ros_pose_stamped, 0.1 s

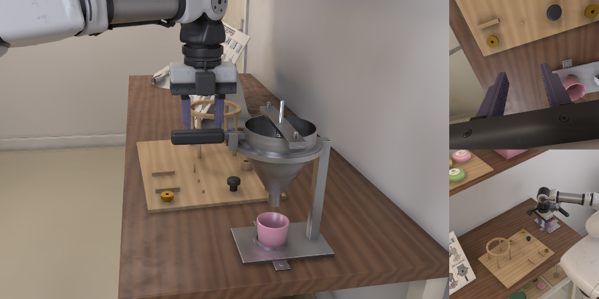R 669 -111 162, 0 0 -100, 100 -3 0, 44. Camera 554 -842 429, 19 90 -38, 98 -20 2
pose: {position: {x: 0.6693, y: -0.1109, z: 0.1624}, orientation: {x: 0.718, y: 0.696, z: 0.003, w: 0.000}}
gripper: {position: 0.0437}

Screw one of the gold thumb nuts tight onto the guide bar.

pose: {position: {x: 0.6415, y: -0.0998, z: 0.1189}, orientation: {x: 0.717, y: 0.697, z: 0.003, w: 0.000}}
